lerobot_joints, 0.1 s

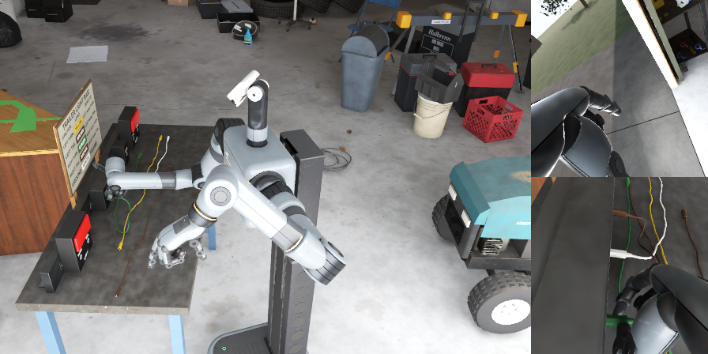R joints 11 23 8 83 -1 -95 132, 520 -520 925, 45 5 -89, -63 -69 -35, 0, tips 13 37 107, 25 56 110, 6 45 63, -14 42 56. L joints -21 89 67 116 98 -98 22, 402 454 1426, 0 0 -100, -100 0 0, 71, tips 17 13 122, 29 -105 124, 6 -44 75, -13 -40 67. Torso joints 804. Base. Camera 517 1302 2251, -29 -77 -57, -94 34 3
{"right_j1.pos": 11.2, "right_j2.pos": 23.2, "right_j3.pos": 7.6, "right_j4.pos": 82.7, "right_j5.pos": -1.0, "right_j6.pos": -94.9, "right_j7.pos": 131.9, "right_grip.pos": 0, "right_thumb_x.pos": 13.3, "right_thumb_y.pos": 36.9, "right_thumb_z.pos": 107.1, "right_index_x.pos": 24.7, "right_index_y.pos": 56.4, "right_index_z.pos": 110.3, "right_middle_x.pos": 5.6, "right_middle_y.pos": 44.8, "right_middle_z.pos": 63.1, "right_ring_x.pos": -13.5, "right_ring_y.pos": 42.4, "right_ring_z.pos": 56.1, "left_j1.pos": -21.0, "left_j2.pos": 89.0, "left_j3.pos": 67.5, "left_j4.pos": 115.8, "left_j5.pos": 98.3, "left_j6.pos": -97.8, "left_j7.pos": 21.7, "left_grip.pos": 74, "left_thumb_x.pos": 16.8, "left_thumb_y.pos": 13.0, "left_thumb_z.pos": 121.8, "left_index_x.pos": 29.0, "left_index_y.pos": -104.9, "left_index_z.pos": 123.5, "left_middle_x.pos": 5.6, "left_middle_y.pos": -44.1, "left_middle_z.pos": 75.4, "left_ring_x.pos": -13.1, "left_ring_y.pos": -39.8, "left_ring_z.pos": 67.1, "t1.pos": 804.0, "forward.pos": 0.0, "left.pos": 0.0, "turn_left.pos": 0.0}

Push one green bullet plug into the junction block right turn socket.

{"right_j1.pos": 11.1, "right_j2.pos": 23.3, "right_j3.pos": 7.6, "right_j4.pos": 82.8, "right_j5.pos": -0.9, "right_j6.pos": -94.9, "right_j7.pos": 131.6, "right_grip.pos": 0, "right_thumb_x.pos": 12.3, "right_thumb_y.pos": 36.4, "right_thumb_z.pos": 107.1, "right_index_x.pos": 24.7, "right_index_y.pos": 57.5, "right_index_z.pos": 110.3, "right_middle_x.pos": 5.6, "right_middle_y.pos": 44.8, "right_middle_z.pos": 63.0, "right_ring_x.pos": -13.4, "right_ring_y.pos": 42.7, "right_ring_z.pos": 56.5, "left_j1.pos": -21.0, "left_j2.pos": 89.2, "left_j3.pos": 67.3, "left_j4.pos": 115.8, "left_j5.pos": 98.4, "left_j6.pos": -97.7, "left_j7.pos": 21.9, "left_grip.pos": 74, "left_thumb_x.pos": 16.8, "left_thumb_y.pos": 12.7, "left_thumb_z.pos": 121.9, "left_index_x.pos": 29.1, "left_index_y.pos": -105.0, "left_index_z.pos": 123.5, "left_middle_x.pos": 5.6, "left_middle_y.pos": -44.1, "left_middle_z.pos": 75.3, "left_ring_x.pos": -13.0, "left_ring_y.pos": -39.8, "left_ring_z.pos": 67.0, "t1.pos": 804.1, "forward.pos": 0.0, "left.pos": 0.0, "turn_left.pos": 0.0}
